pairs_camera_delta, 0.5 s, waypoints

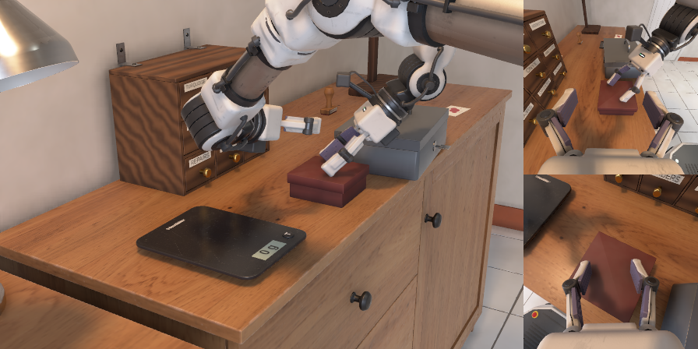R 122 -25 1192, -70 66 28, 3 -36 93, 60. L 44 -88 1085, 51 -6 86, 85 17 -49, 96. Camera 468, -2 -93 -36

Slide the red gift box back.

R: position x=+15 y=+3 z=-6 rotation rx=+0.1 ry=-0.1 rz=-1.0 grip=-1 | L: position x=-1 y=+0 z=+0 rotation rx=+0.1 ry=-0.4 rz=+0.0
